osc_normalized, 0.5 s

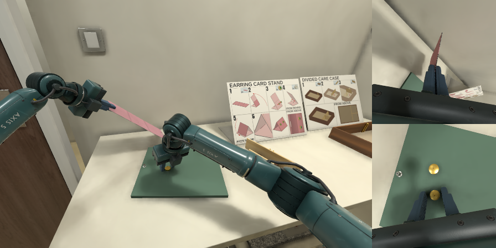R 573 51 31, 34 20 -92, 48 -87 -1, 31. L 686 260 216, 75 -36 -56, 27 -61 75, 1. Base. Camera 121 -3 420, 90 -3 -44, -3 -100 0

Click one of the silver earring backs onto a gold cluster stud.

[0.095, 0.431, 0.138, 0.030, -0.030, 0.090, 0.43, 0.000, 0.000, 0.000, 0.000, 0.000, 0.000, 1.00, 0.000, 0.000, 0.000]
